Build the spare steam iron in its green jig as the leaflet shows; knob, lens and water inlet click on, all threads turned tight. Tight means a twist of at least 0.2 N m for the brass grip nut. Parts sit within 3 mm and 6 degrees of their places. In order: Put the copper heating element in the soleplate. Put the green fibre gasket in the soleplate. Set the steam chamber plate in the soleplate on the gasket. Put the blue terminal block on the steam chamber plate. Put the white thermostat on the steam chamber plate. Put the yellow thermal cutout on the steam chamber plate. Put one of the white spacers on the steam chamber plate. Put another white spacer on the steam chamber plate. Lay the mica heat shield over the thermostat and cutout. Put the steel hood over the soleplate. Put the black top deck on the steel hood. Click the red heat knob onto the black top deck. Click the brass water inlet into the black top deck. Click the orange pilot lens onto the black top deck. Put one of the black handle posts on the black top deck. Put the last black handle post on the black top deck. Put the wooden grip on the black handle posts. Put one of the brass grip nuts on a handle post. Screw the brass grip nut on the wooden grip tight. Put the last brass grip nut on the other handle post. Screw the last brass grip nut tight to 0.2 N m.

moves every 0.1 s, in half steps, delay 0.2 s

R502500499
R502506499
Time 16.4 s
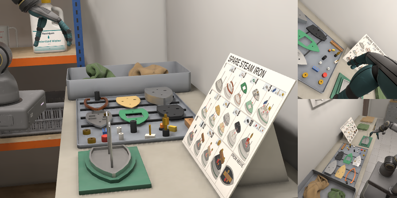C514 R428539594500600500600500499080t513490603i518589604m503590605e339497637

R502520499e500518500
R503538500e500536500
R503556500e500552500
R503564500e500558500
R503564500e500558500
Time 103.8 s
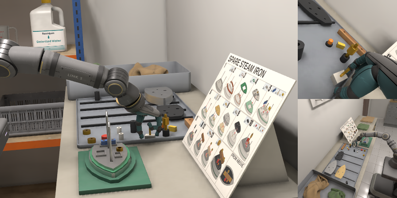C514 R497610586494598517594500535023t513515604i513565606m505537563e400545566

R478500502t500498500
R477500500
R477500500
R480500500
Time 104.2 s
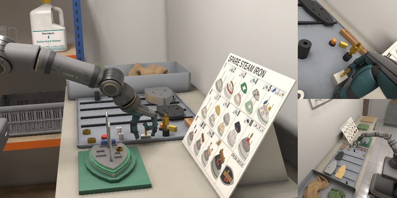C514 R493610586494598517594500535024t513514604i513565606m505537563e398542565

R483500501t500501500
R487500500
hold
hold
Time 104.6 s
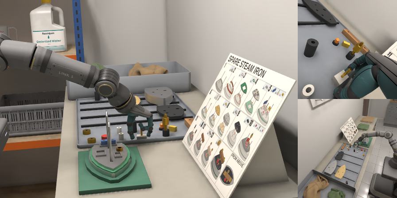C514 R490610586494598517594500535024t513514604i513565606m505537563e395540563

hold
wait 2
R500484500t500497500i500503500
R500472500
R500462500497508500500
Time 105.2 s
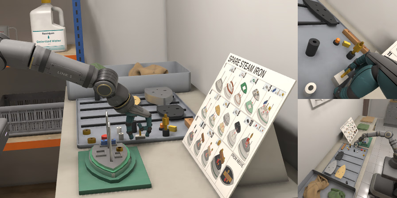C514 R489610586494598517594500535024t513514604i513565606m505537563e395539563

R498462501494516499500
R497468502490528500500
R497472502487536500500
R496478501487540500500
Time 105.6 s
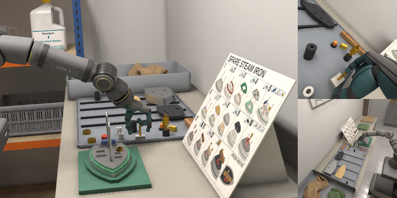C514 R489605586495599515595500531028t513512604i513567606m505537563e393534566

R497482500486542498500
R497486500486544498500
R497488500486542498500
R497488500486538498500
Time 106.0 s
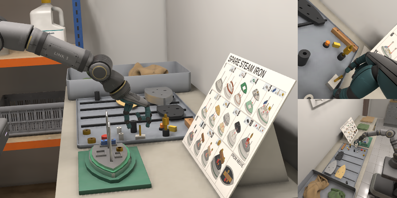C514 R489602586497599510599501513028t513512604i513568606m505537563e392527573

R497490500489534499500
R499492498492526499500
R500494500494520499500
hold
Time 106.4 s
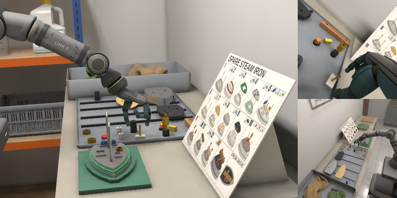C514 R489600586500600502599501489028t513512604i513568606m505537563e391521586

R500498500497506500500
hold
hold
hold
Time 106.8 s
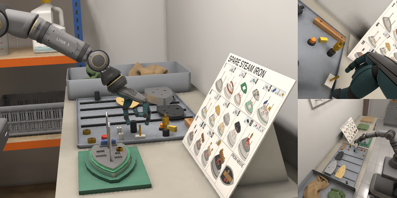C514 R489600586500600501598500482028t513512604i513568606m505537563e391520589

hold
R501508502500494500500
R504518505500488500500
R507534509500482500500
R511544511500476500500
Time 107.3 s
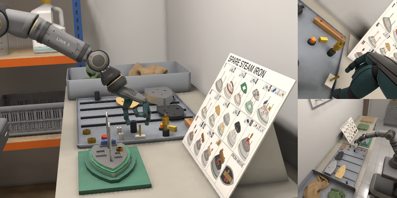C514 R489600586500600500599500483028t513512604i513568606m505537563e391520589

R510548510500476500500
R508544507500480500500
R504534505500486500500
R501524502
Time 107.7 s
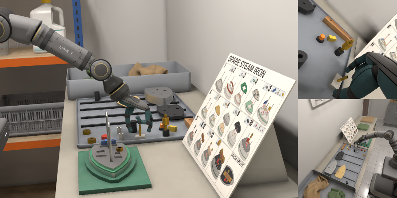C514 R490607588500600500600500495028t513512604i513568606m505537563e394524586

hold
R500506500
hold
hold
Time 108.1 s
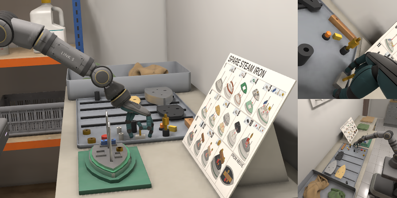C514 R490611588500600500600500500028t513512604i513568606m505537563e395526584

hold
Rt500503500i500497500
Rt500506500i500495500
hold
Rt500504500i500495500
Rt500504500i500495500
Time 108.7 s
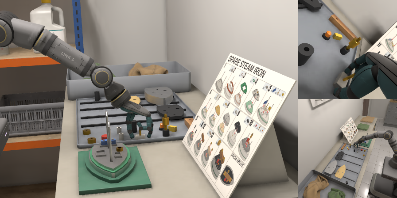C514 R490611588500600500600500500023t513515604i513564606m505537563e396526584

Ri500495500
Rt500504500i500494500
Rt500500499i500498500
Rt500505499i500494498m500500499
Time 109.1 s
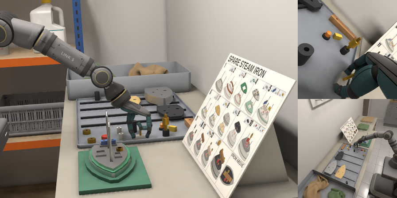C514 R490611588500600500600500500016t513519605i513559606m505537563e395526584

Rt501511498i501489497m500500497
Rt501514497i501487496
Rm500500497
Rt501514497i502487497m500500497
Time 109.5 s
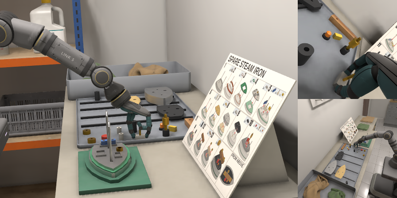C514 R490611588500600500600500500015t513519604i513557605m505537561e395526584

hold
Rm500500497
hold
hold
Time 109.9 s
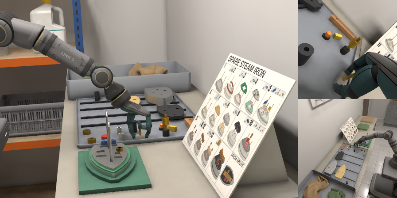C514 R490611588500600500600500500014t513520604i513557605m505537558e396526584

R500484500m500500498
R499466498
R497442492500502500500
R493424485500506500500m500501498e468474492
R487416474502520499500
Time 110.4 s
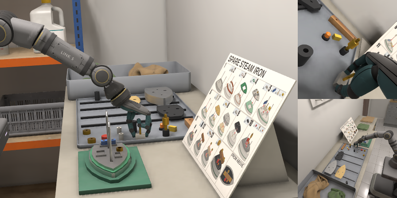C514 R490609588500600500600500500014t513520604i513557605m505537555e395525584

R480418462502532499500
R476430450502544499500
R471440441502548499500
R471446437502550499500
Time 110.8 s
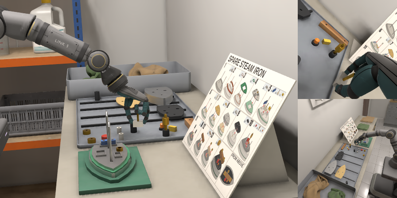C514 R489597585500600500600500492015t513520604i513557605m505538553e390521584

R469450435500550500500
R469452435500552500500
R468454434500552500500
R467454432502552499500
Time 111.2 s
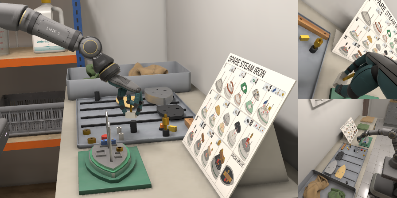C514 R483587574501600501593499463015t513520604i513557605m505538553e383515589

R464452429502550499500
R465452426500550500500
R465456426500550500500
R466462430500550500500
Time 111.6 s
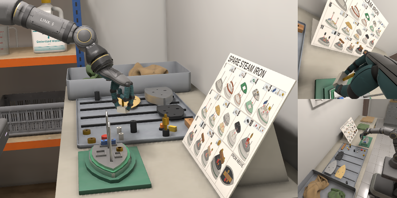C514 R479581565502600501581499441015t513520604i513557605m505538553e381513590

R468468434499552498500
R471474437499552498500
R471480441500552500500
R474488444502550499500
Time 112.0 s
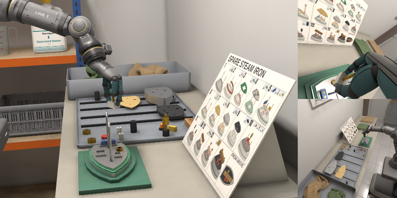C514 R473574552503600501559499419015t513520604i513557605m505538553e379512591

R474496447502550499500
R475512449502550499500
R477532452500548500500
R481564459500536500500
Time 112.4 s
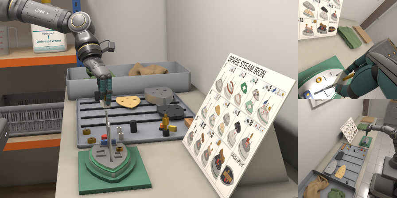C514 R469572545504600501537499407015t513520604i513557605m505538553e381513591

R484594467500524500500
R491608479
R494602489
R498584497
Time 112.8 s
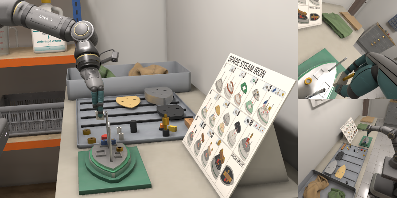C514 R466580538504600500516500401015t513520604i513557606m505538553e385516590

R499562498
R500536500
hold
hold
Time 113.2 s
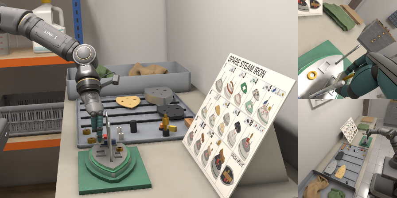C514 R465596536504600500514500401015t513520604i513557606m505538553e390519589

hold
hold
R502504499498500501500
R502510499496498501500
R502514499
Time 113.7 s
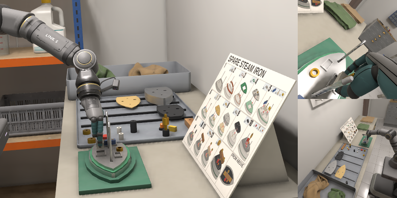C514 R465597536504600500514499401015t513520604i513557606m505538553e390520590

R500514500496498501500
R500514500
R500514500
R500514500
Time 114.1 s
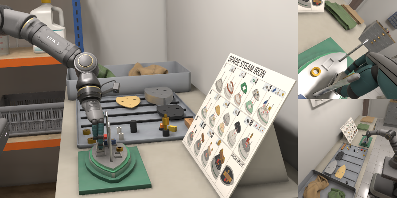C514 R465599536504600498515497401015t513520604i513557606m505538553e391520590

R500512500e504504492
hold
hold
hold
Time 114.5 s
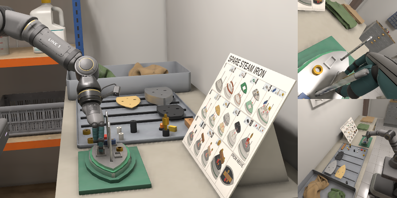C514 R465601536503600497515497401015t513520604i513557606m505538553e392521590

hold
Rt500510498i501489497
Rt500503499i500496499
Rt500499500i500501500
Rt500499500i500501500
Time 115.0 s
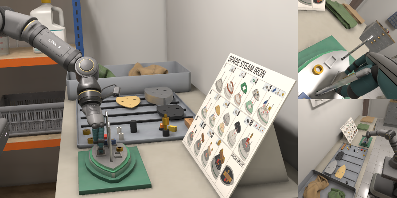C514 R465602536503600498515497401015t513520604i513558605m505538553e391521589

Rt500498500i500502500
Rt500498500i500502500
Rt500497500i500503500
Ri500503500
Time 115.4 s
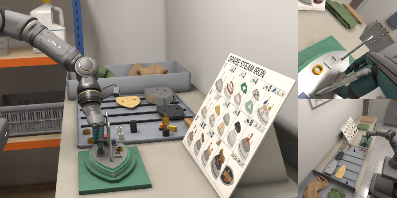C514 R465601536503600498515497401019t513517604i513560606m505538553e391521589

hold
Rm500499504
Rm500498506
Rm500499506
hold
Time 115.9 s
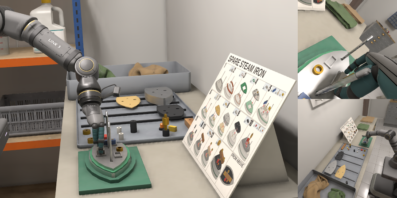C514 R465601536503600498515497401022t512515604i513563606m505537554e391521589

hold
R500484500
R502466499
R502438499
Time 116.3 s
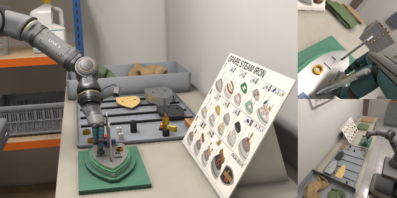C514 R465601536503600498515497401022t512515604i513563606m505536559e391521589

R502416499
R500400500m500500502
R500394500
R500404500m500500502
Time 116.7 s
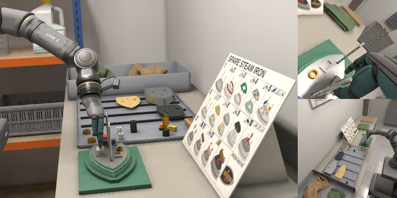C514 R465594536504600498515497401022t512515604i513563606m505536560e389519589

R500422500
R500450500
R500472500
hold
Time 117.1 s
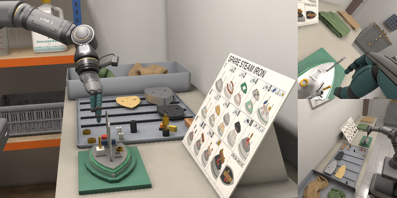C514 R465577536504600498515497401022t512515604i513563606m505536562e385516590

hold
hold
hold
B504500500
